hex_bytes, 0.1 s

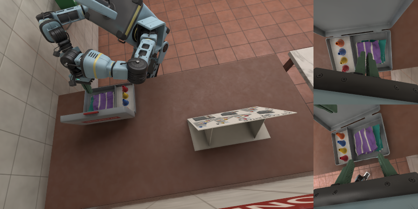R -554 774 632, 24 84 -49, -97 21 -13, 59. L -465 769 472, 0 96 -26, -97 6 23, 5. Base. Camera 1816, -10 90 43, 99 11 0

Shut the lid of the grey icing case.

7F07DC7188008008006638047A173C7B384B87BFFC800800800
